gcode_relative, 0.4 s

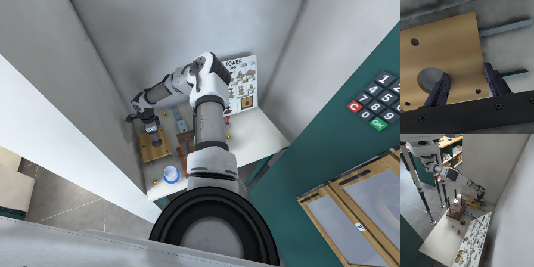R 682 329 777, 0 0 -100, 86 51 0, 57. Base. Head 9 54. Camera 242 12 1449, 58 10 -81, 16 -99 0

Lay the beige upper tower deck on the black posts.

G91 G1 X-4.1 Y-19.7 Z75.3 A0.0 B0.2 C-6.5 S46.5
